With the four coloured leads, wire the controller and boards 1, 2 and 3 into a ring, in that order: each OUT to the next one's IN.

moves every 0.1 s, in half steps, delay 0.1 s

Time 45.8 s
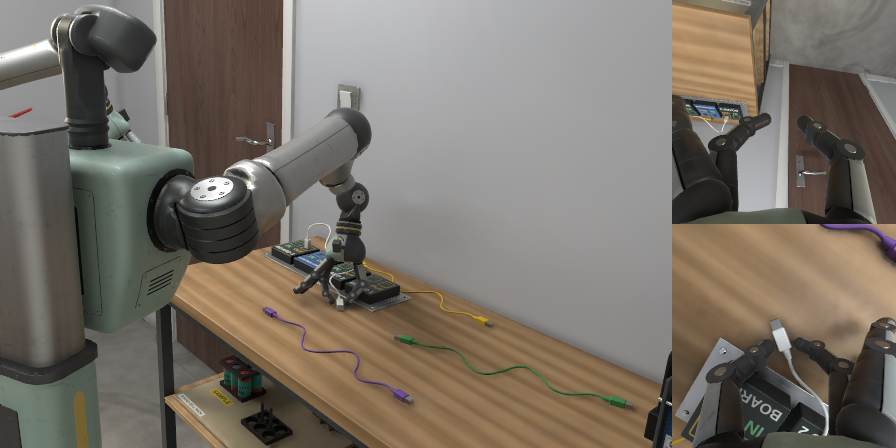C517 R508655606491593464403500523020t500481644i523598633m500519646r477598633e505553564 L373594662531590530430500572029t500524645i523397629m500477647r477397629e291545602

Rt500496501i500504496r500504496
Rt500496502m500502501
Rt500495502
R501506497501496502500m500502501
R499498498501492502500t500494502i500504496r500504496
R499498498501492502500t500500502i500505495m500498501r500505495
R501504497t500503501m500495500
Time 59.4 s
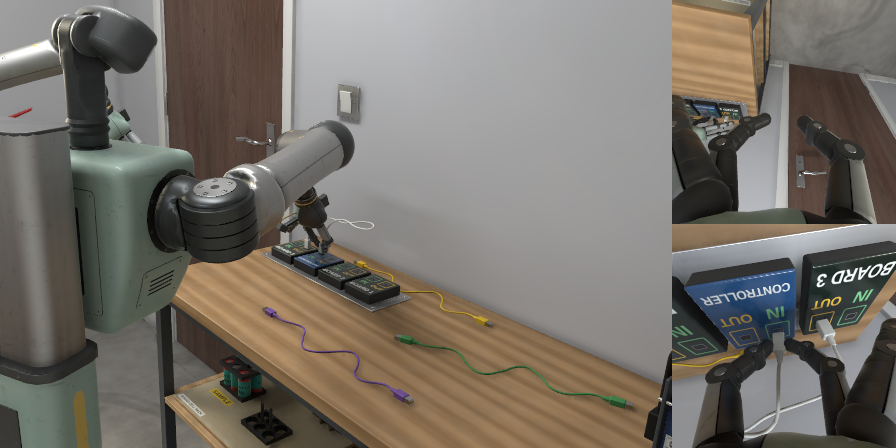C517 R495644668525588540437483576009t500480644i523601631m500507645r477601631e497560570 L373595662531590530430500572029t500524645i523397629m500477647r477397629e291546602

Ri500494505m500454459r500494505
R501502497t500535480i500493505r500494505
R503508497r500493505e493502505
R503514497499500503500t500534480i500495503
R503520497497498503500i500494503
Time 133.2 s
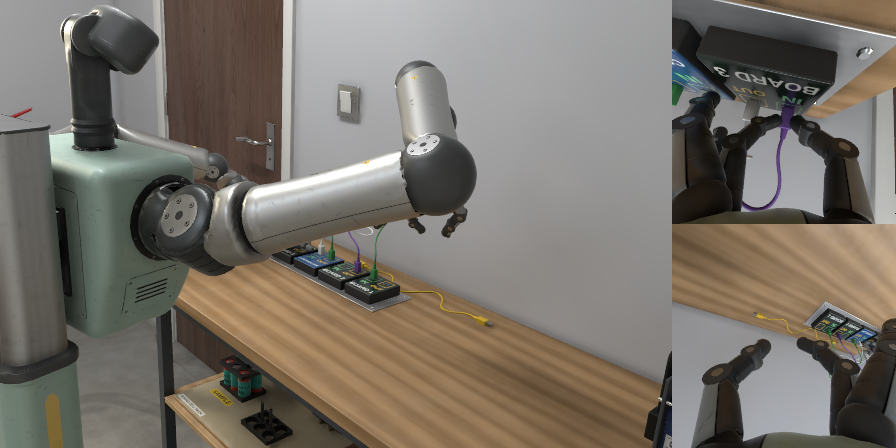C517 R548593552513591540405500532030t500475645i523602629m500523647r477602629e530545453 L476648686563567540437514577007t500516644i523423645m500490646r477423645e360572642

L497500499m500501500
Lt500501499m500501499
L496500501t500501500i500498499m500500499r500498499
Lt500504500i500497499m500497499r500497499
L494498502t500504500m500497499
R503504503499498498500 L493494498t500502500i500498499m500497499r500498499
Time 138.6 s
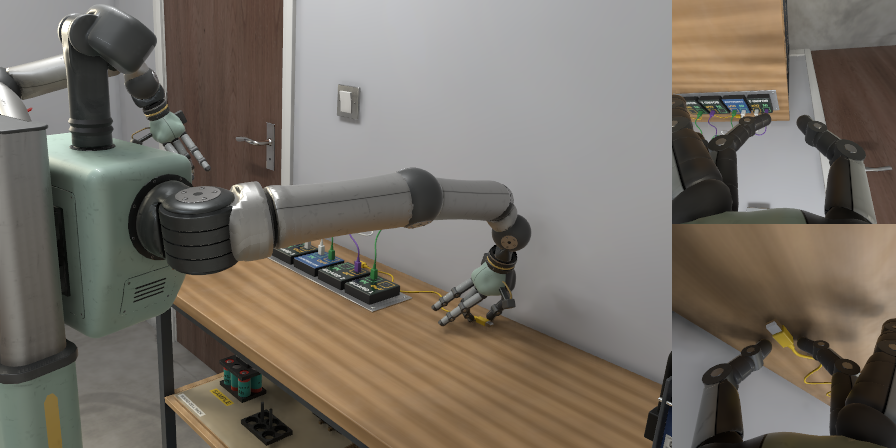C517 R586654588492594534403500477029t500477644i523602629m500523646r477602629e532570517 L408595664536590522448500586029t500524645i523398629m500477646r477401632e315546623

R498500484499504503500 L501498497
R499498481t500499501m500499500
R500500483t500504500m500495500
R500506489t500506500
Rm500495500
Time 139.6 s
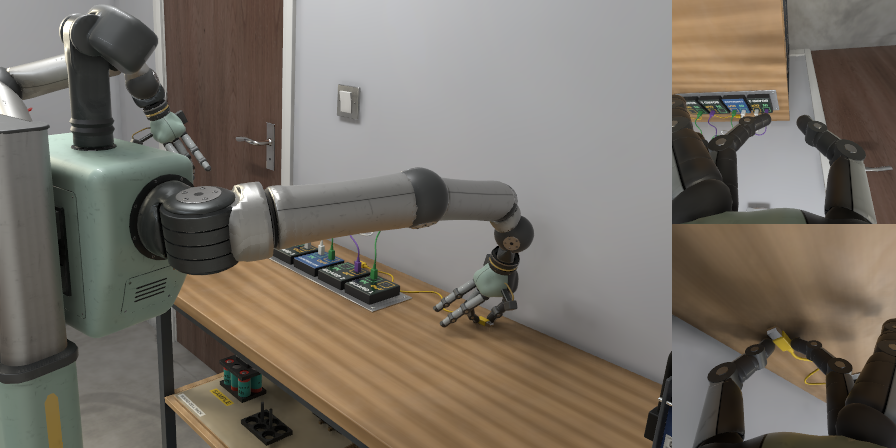C517 R587654586492594534402500478017t500481645i523602629m500515647r477602629e533569513 L408595664536591522448500586029t500524645i523398629m500477646r477401632e315546623

Rt500514494i500497502m500479490r500498502
Rt500528486i500494505m500461474r500495505
Rt500537476i500494505m500452459r500494505
Ri500494505m500454461r500494505
Rt500535478i500494505m500453461r500494505
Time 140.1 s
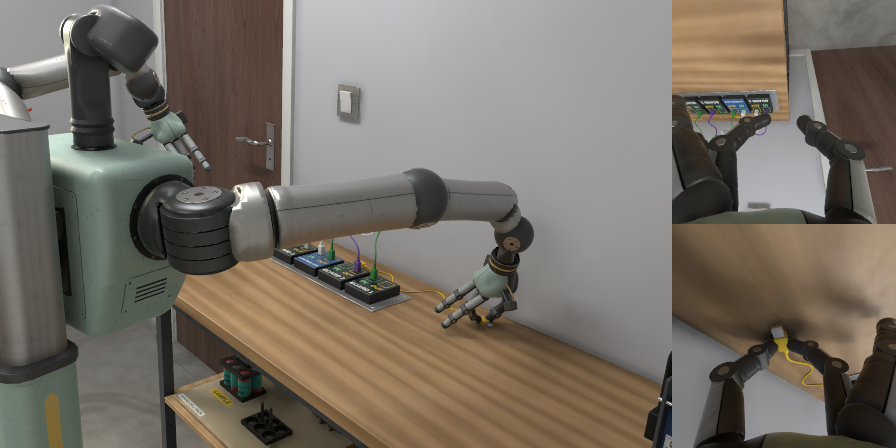C517 R587654586492594534402499478008t500485644i523598633m500511645r477598633e533569513 L408595664536591522448500586029t500524645i523398629m500477646r477401632e315546623

Rt500533479i500493505r500494505
R497494497i500493504m500452460r500493505
R496486495i500493504
R491476488500504500500t500531481i500493504m500454463
R483470478500508500500t500526486i500493504m500460472r500496503
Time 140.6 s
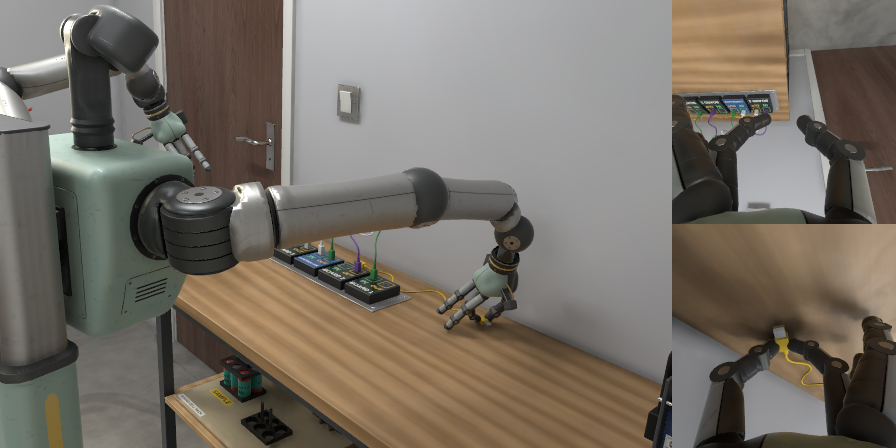C517 R586654586491594533402499478008t500486643i523588640m500511645r477590639e533569513 L408595664536591522448500586029t500524645i523398629m500477646r477401632e315546623

R474470465500514500500t500521490i500493504m500466479r500494504
R466476453500518500500t500516494i500493504m500474486r500495503
R459484436500524500500t500515494i500493503m500475487r500499500
R454488421500530500500i500496502r500502498
R452492411500534500500
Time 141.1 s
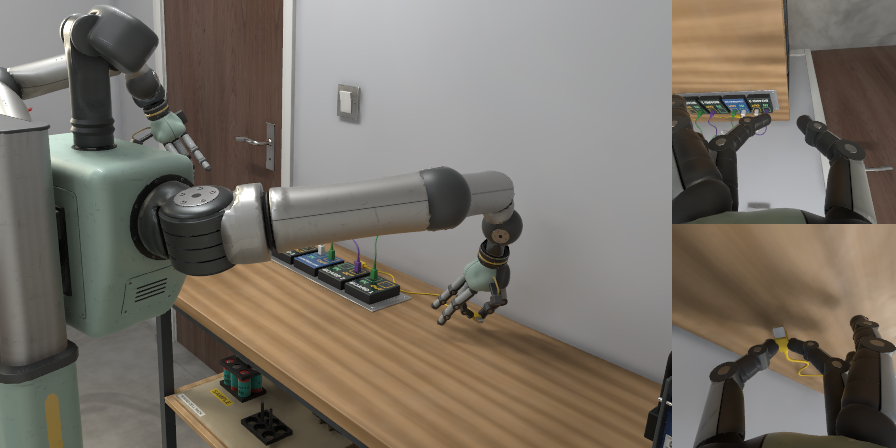C517 R579648575497594534400499494009t500484644i523579645m500511646r477583644e539564490 L408595664536591522448500586029t500524645i523398629m500477646r477401632e315546623

R452496405500534500500
R452498398501532502500
R451498397501530502500t500518492i500500499m500472484r500506496
R452498392500528500500t500522490i500501499m500467480
R455498391498522501500t500517493i500499500m500474486
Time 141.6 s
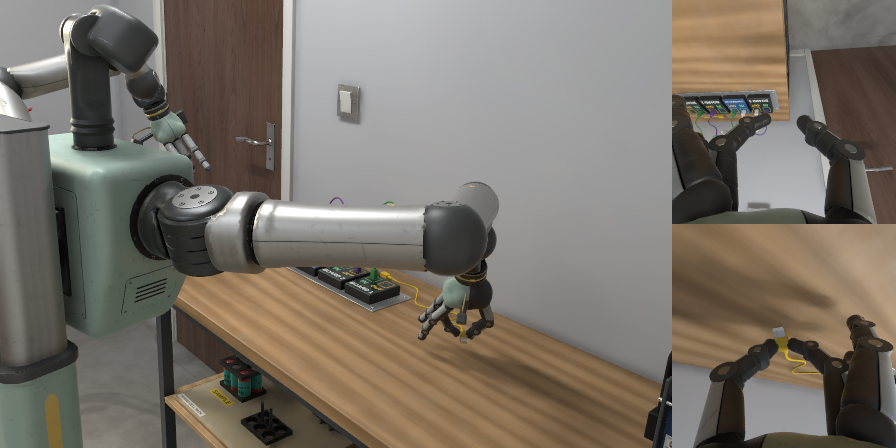C517 R567647549508594534403499525009t500484644i523577646m500511646r477582644e536568456 L408595664536591522448500586029t500524645i523398629m500477646r477401632e315546623

R459498389499514503500t500516493i500501500m500475486
R463500390t500520491m500470482
R468500390500500500500t500523488m500465477r500506496
R472498391t500527486m500461473e430546415
R478498393t500526486i500499500e428536422
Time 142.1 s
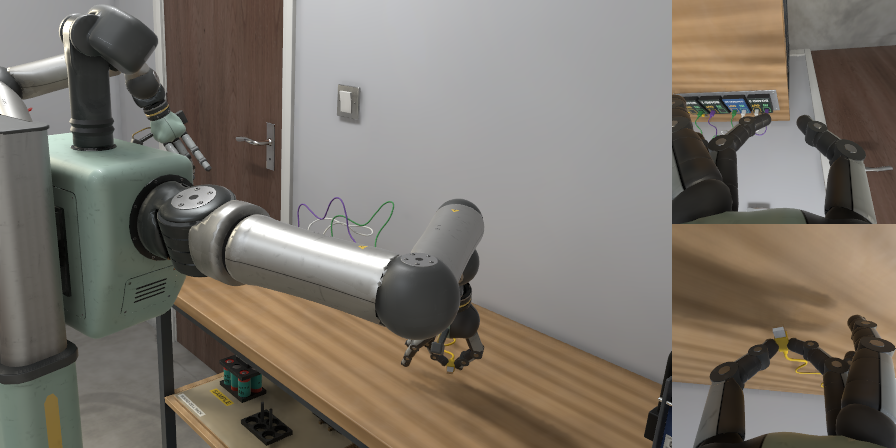C517 R556647519511594533407499536009t500485644i523578645m500511646r477583644e522577428 L408595664536591522448500586029t500524645i523398629m500477646r477401632e315546623

R482500400t500526486e431514434
R490502404r500505497e434488441
R496504414t500520490i500497501m500468480r500503498e442478453
R499510434t500515494i500498501m500475487r500503498e458472467
R502516454i500499500r500503498e473478480
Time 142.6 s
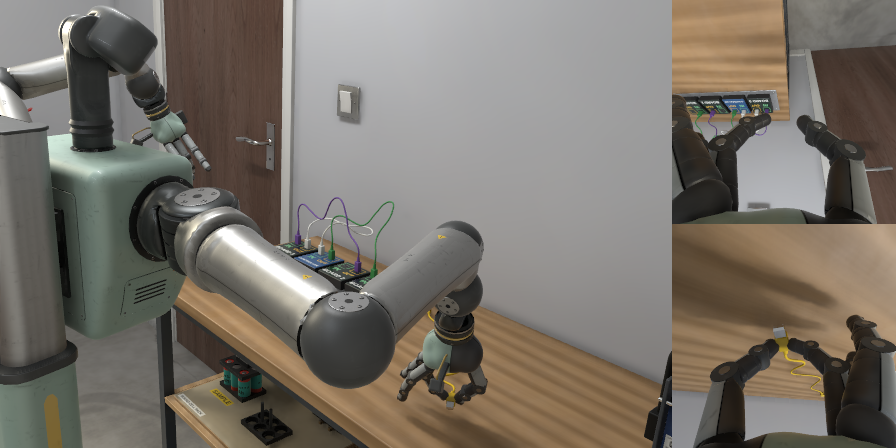C517 R552648492511594533407498536008t500485644i523576646m500511646r477585643e502579409 L408595664536591522448500586029t500524645i523398629m500477646r477401632e315546623

R502522471i500501500m500474486e487488488
R501524485
R500520494t500516493i500502499r500504497
R499510498t500512495m500480490r500503498
R497506499t500504498i500499500m500493497r500501499
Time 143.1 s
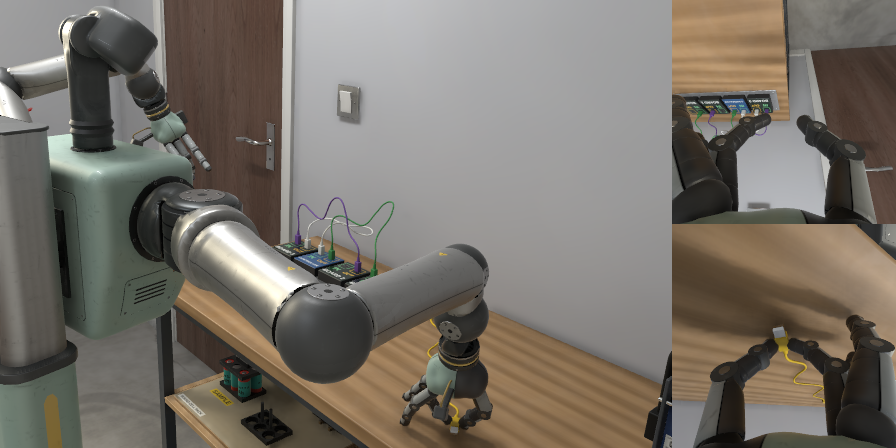C517 R553653485511594533407498536009t500484644i523576646m500511646r477585643e497576406 L408595664536591522448500586029t500524645i523398629m500477646r477401632e315546623

Rt500499500m500501500r500501500
hold
Rt500499500
Rt500499500m500500499
Rt500497500i500503499m500503500r500503498
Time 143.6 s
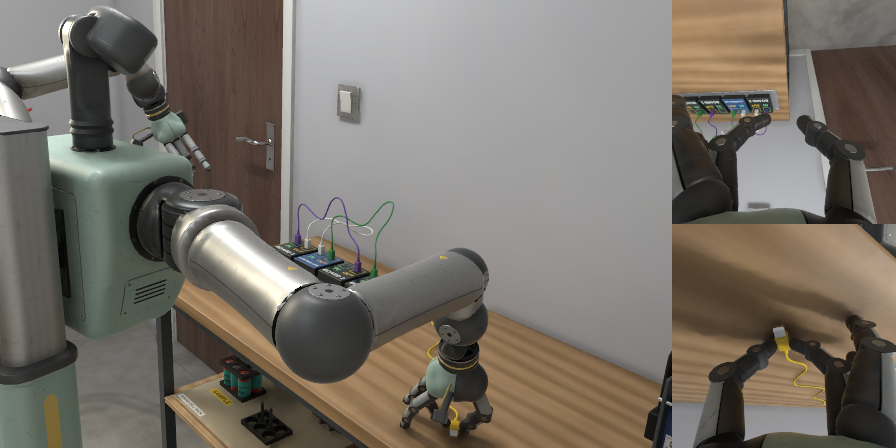C517 R553654485511594533407499536013t500483644i523576646m500514646r477584643e497576406 L408595664536591522448500586029t500524645i523398629m500477646r477401632e315546623

Rt500492500i500510495m500509500r500508495
Rt500491500i500517491m500510500r500511493
R498492501t500494500m500507500r500510493
R500484500t500498500i500513492
R499466498i500511492r500504497
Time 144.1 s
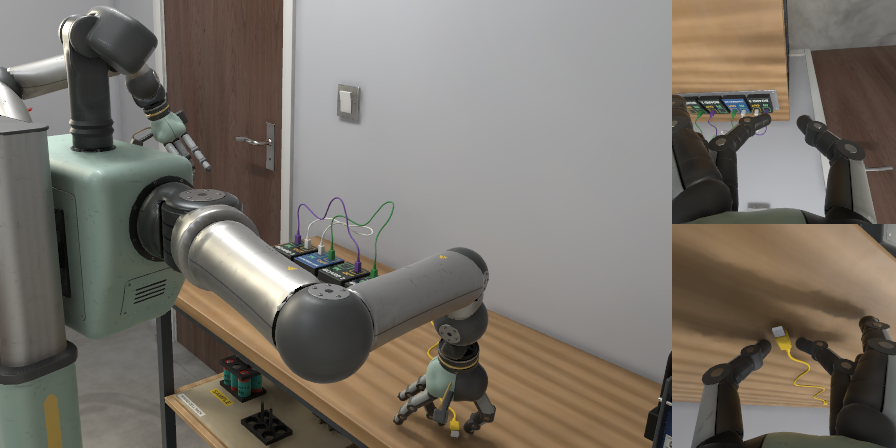C517 R553654485511594533407499536030t500475645i523589639m500522646r477593637e497576406 L408595664536591522448500586029t500524645i523398629m500477646r477401632e315546623

R497448499i500509493r500504496
R497434499i500507494r500504496e500474500
R497428499e500460500
R497440499r500503497e501462504
R497460499e500468504
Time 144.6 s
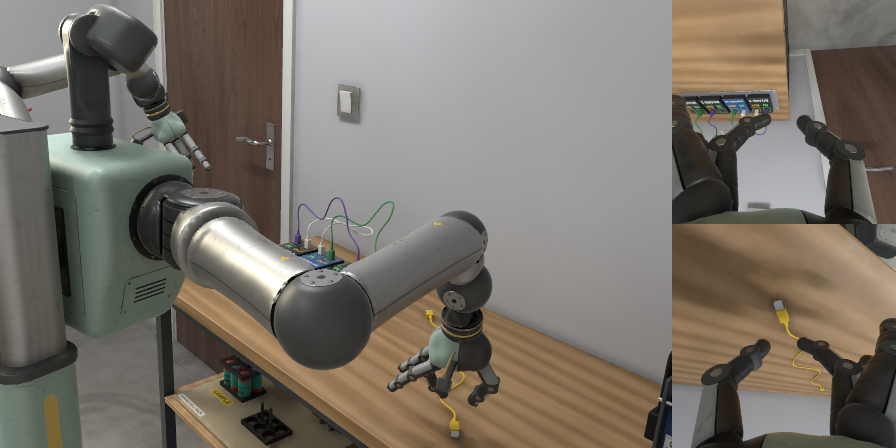C517 R553639485511594533407499536030t500475645i523601630m500523646r477596635e497571406 L408595664536591522448500586029t500524645i523398629m500477646r477401632e315545623

R500478500
Rr500505496
hold
Rr500504496
Rr500504496
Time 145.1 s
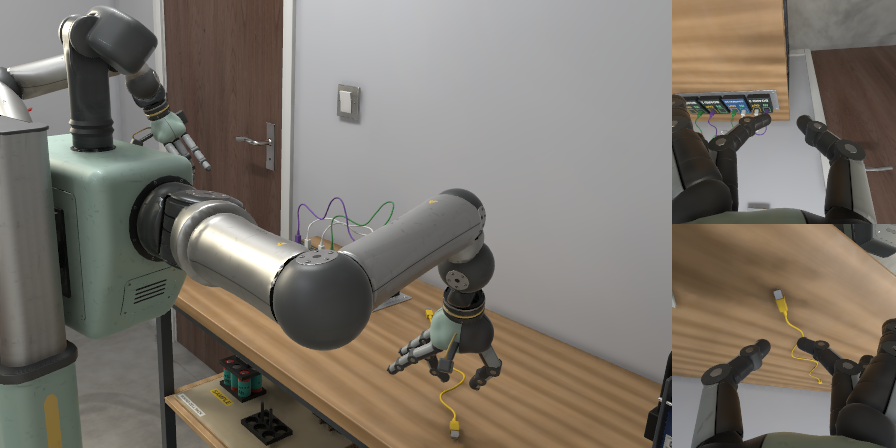C517 R553634485511594533407498536030t500475645i523602629m500523646r477597634e497567406 L408595664536591522448500586029t500524645i523398629m500477646r477401632e315546623

Rr500504496
Rr500504496
R498500501
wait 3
R499492503499498498500r500504497
R499484509499494496500e506486504
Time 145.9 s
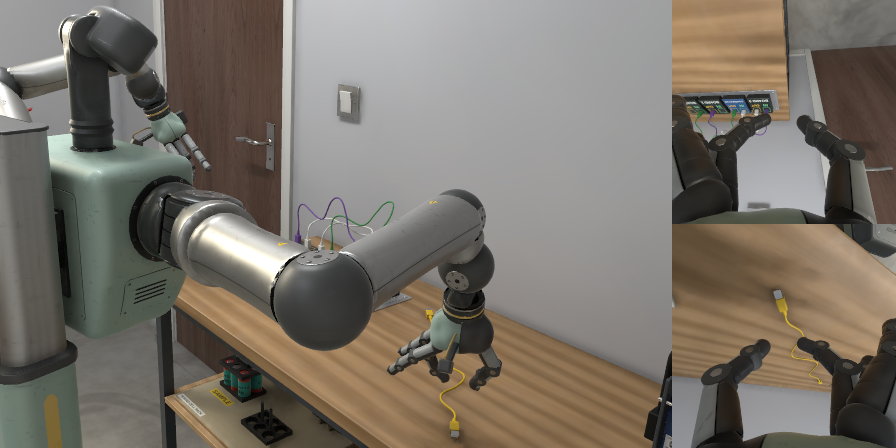C517 R553634485511594533407498536030t500475645i523602629m500523646r477597634e497567406 L408595664536591522448500586029t500524645i523398629m500477646r477401632e315546623

R499478522500482494500e512480508
R498474535500470489500r500504496e515476512
R501472549499454481500e524482519
R501476559499438475500r500504497
R502480568500430470500
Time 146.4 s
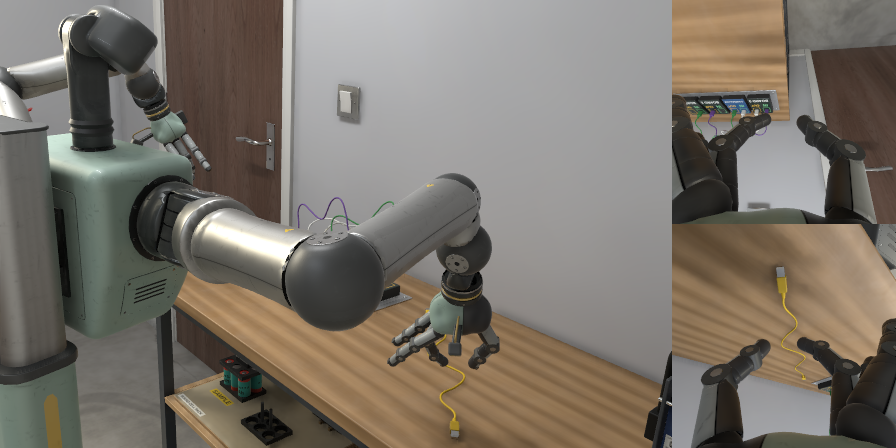C517 R553629493512593535401508514030t500475645i523602629m500523646r477599632e501562409 L408595664536591522448500586029t500524645i523398629m500477646r477401632e315546623

R500486570499428468500
R501490572498428467500
R500494575498426465500
R501496572498430465500
R502498570500434466500
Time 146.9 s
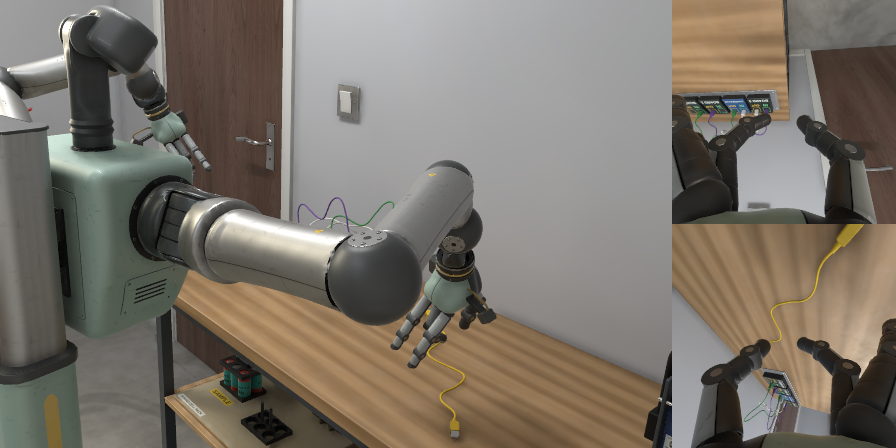C517 R554625513514590541421535450030t500475645i523602629m500523646r477603629e512565417 L408595664536591522448500586029t500524645i523398629m500477646r477401632e315546623

R502500568499436464500
R500500570497434463500
R500502575496434461500
R502504576498434460500
R502506574497434458500
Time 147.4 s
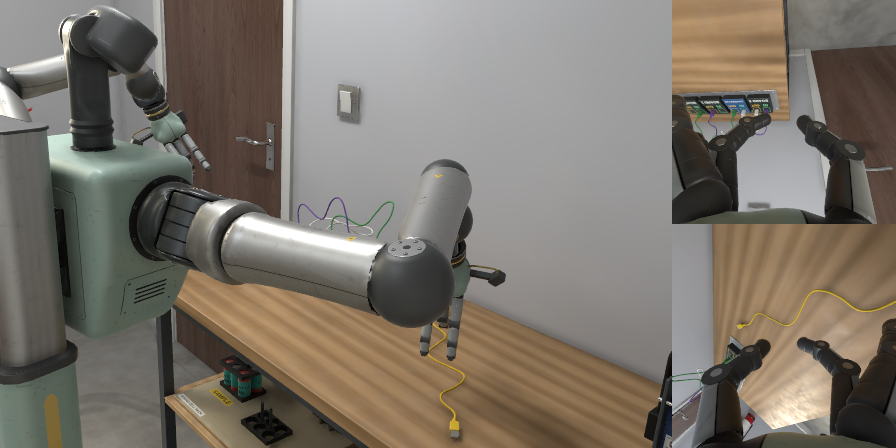C517 R555626533516586548481550416030t500475645i523602629m500523646r477603629e522571429 L408595664536591522448500586029t500524645i523398629m500477646r477401632e315546623

R501506577497434456500
R501508577495436457500
R502510574495440459500e530524557
R501514577497438456500
R500516581497436452500
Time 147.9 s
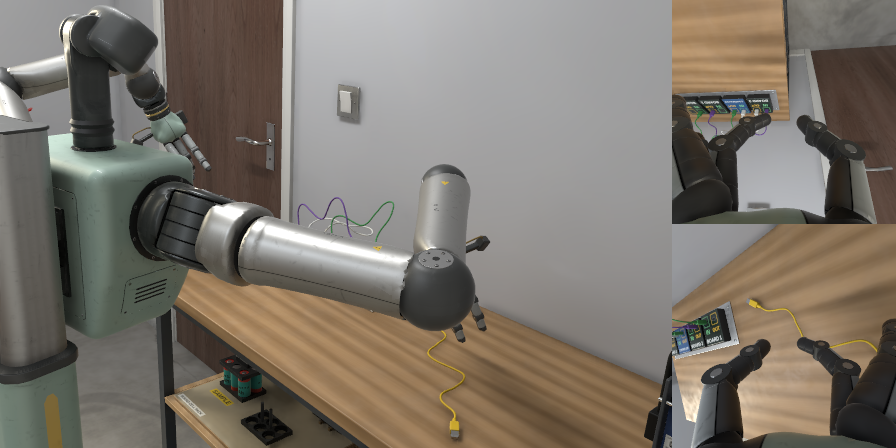C517 R556628554517582554550540423030t500475645i523602629m500523646r477603629e531579444 L408595664536591522448500586029t500524645i523398629m500477646r477401632e315546623

R501522583495438453500
R502526580494444455500e519520563
R502530576497456463500
R502532568498466471500
R499534549500478483500e507514542
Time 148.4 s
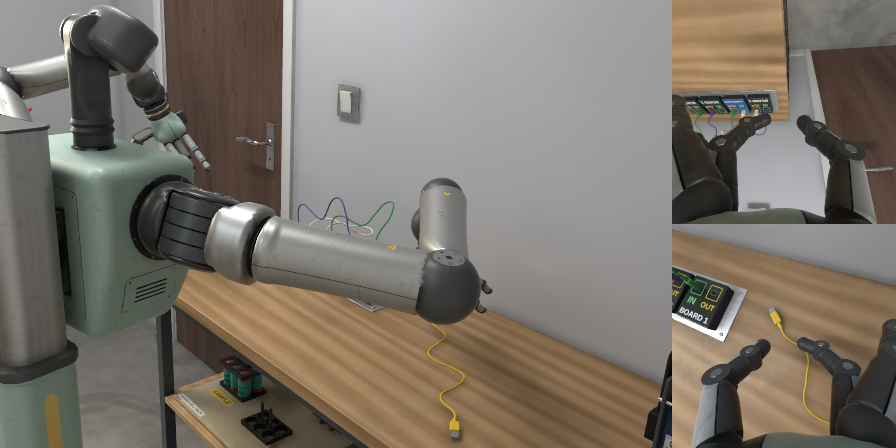C517 R557635577519578560592507462030t500475645i523602629m500523646r477603629e537585460 L408595664536591522448500586029t500524645i523398629m500477646r477401632e315546623

R498532535501490491500e507490530
R500522517e505480519
R500512506e502490512
R498506501e500502506
Re500500506
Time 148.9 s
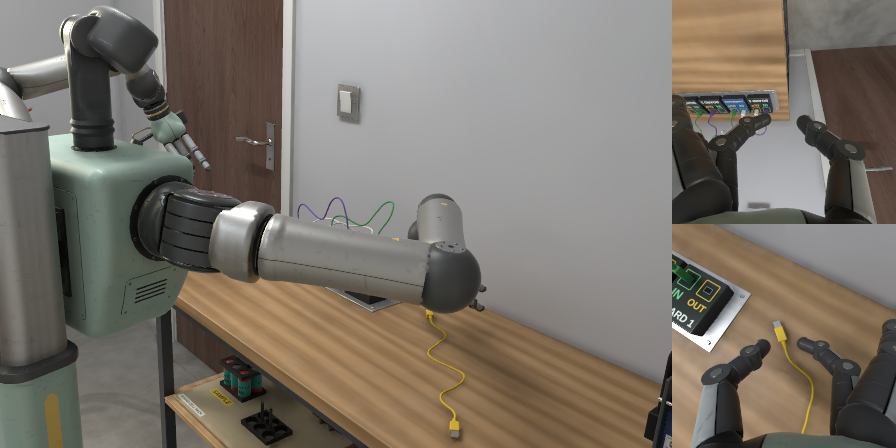C517 R558643586519576561596498472030t500475645i523602629m500523646r477603629e538584467 L408595664536591522448500586029t500524645i523398629m500477646r477401632e315546623

hold
hold
hold
hold
R501512508
R501526519e503498526
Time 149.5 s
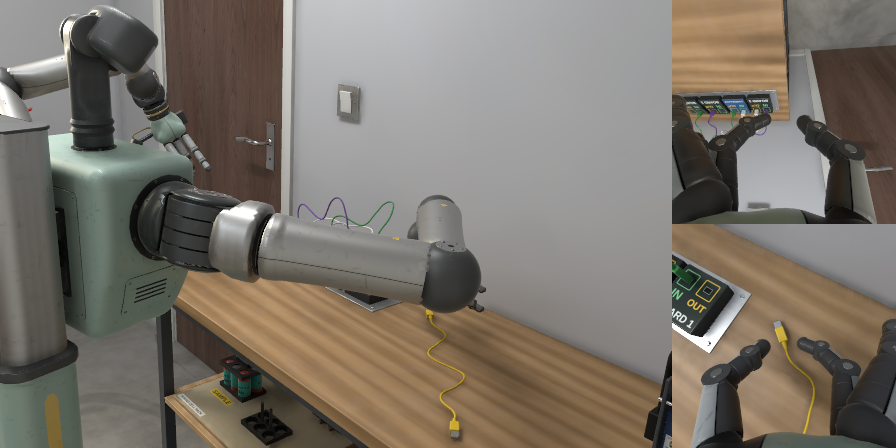C517 R557643586519576562596498472030t500475645i523602629m500523646r477603629e538584467 L408595664536591522448500586029t500524645i523398629m500477646r477401632e315546623

R501536519e504490528
R502536512e503490520
R500536504e502494516
R498528501e502496510
R497518499e500502506
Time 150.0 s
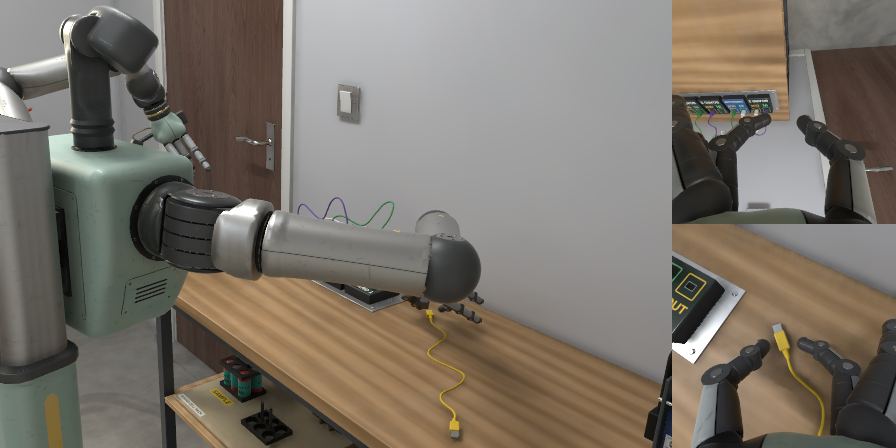C517 R558652590519577561596498472030t500475645i523602629m500523646r477603629e539583472 L408595664536591522448500586029t500524645i523398629m500477646r477401632e315546623

R499514496e500500506
hold
R499500498
hold
Rt500500501
hold
R500500500
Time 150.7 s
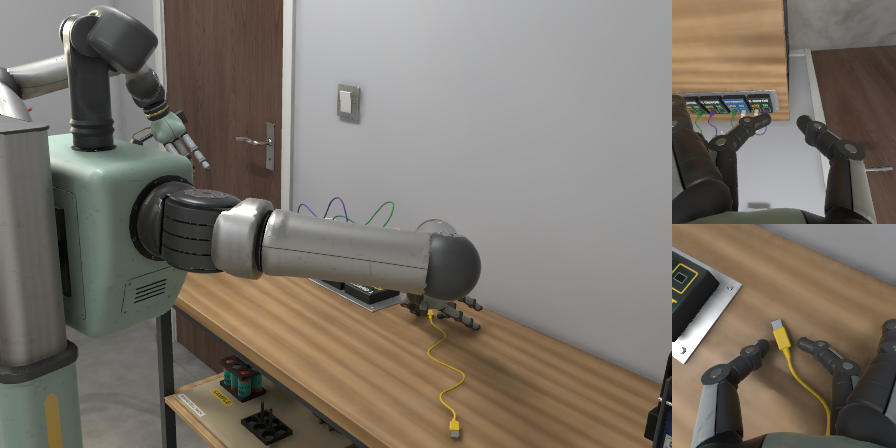C517 R558655590519576562596498472030t500475645i523602629m500523646r477603629e539582472 L408595664536591522448500586029t500524645i523398629m500477646r477401632e315546623

Rt500501500m500499500
R500506500t500505500m500496501
R500510500
Rt500505500m500496500
Rt500505500m500494500
Rt500505500m500494500
Rt500505500
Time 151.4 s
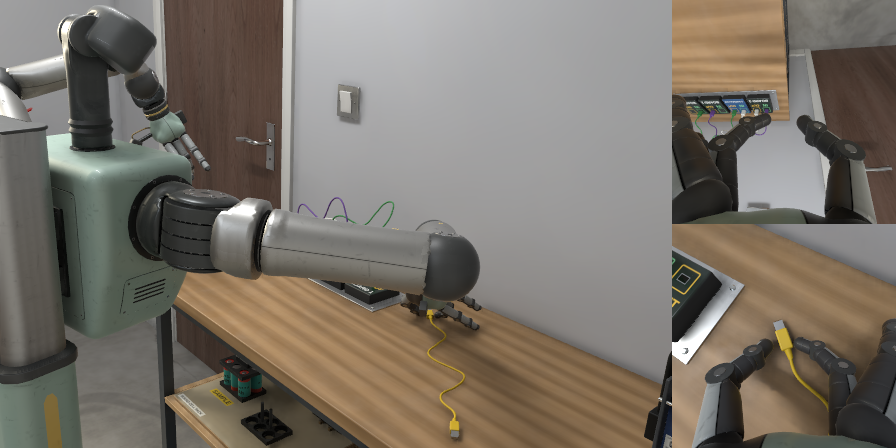C517 R557655590519576562596499472022t500478645i523602629m500518647r477603629e539583472 L408595664536590522448500586029t500524645i523398629m500477646r477401632e315546623

R503510497497502499500t500505500m500494500
Rt500506500m500494500
Rm500494500
Rt500502499m500497499r500499501
Rt500516493i500498502m500477488r500496503
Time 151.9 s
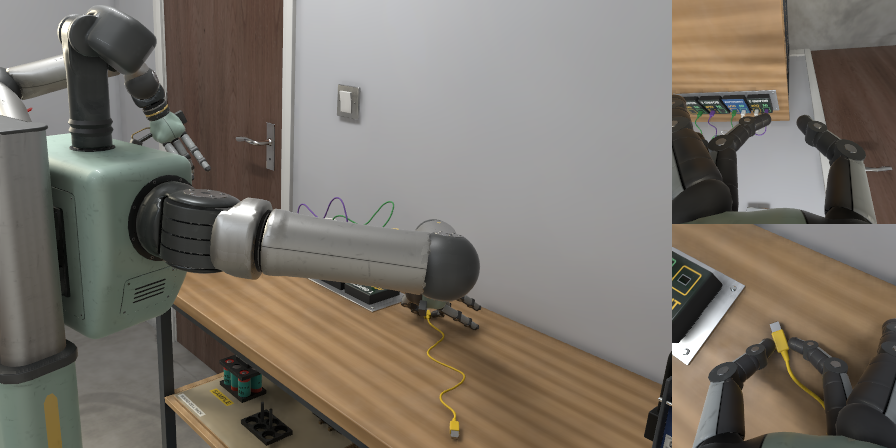C517 R557655590519576562596499472013t500481646i523602629m500512648r477603629e539583473 L408595664536590522448500586029t500524645i523398629m500477646r477401632e315546623

R505510496t500530484i500496504m500460471r500494505
R505504496t500539475i500494505m500452457r500494505
R502496495i500494505m500454460r500494505
R497480492i500494505r500494505
R488462492t500536477i500494505r500494505
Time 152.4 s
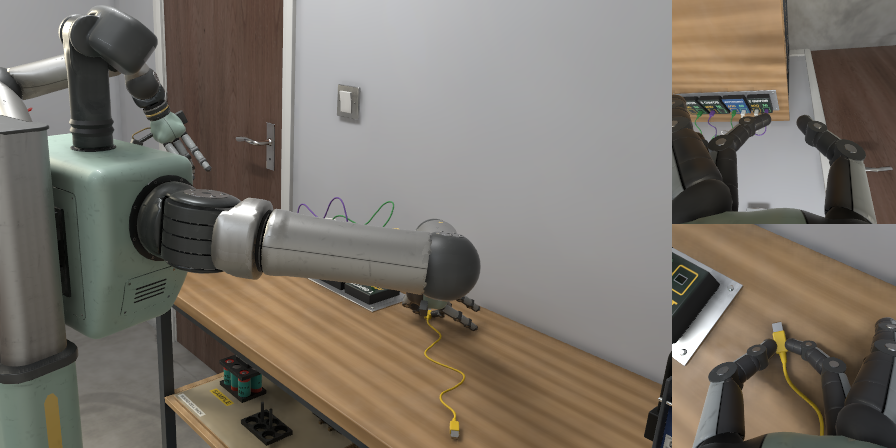C517 R558655590519577561596499471008t500483644i523597634m500509645r477598633e539582473 L408595664536591522448500586029t500524645i523398629m500477646r477401632e315546623

R472448487501506504500t500534480i500493505m500455464r500493505
R458444484503514509500t500529485i500493505m500460472r500493504
R446444486507528519500t500524488i500493504m500467479r500493504
R439450491510542528500t500519492i500493504m500473485r500493504
R441456501513552536500i500495503r500493504e501486519
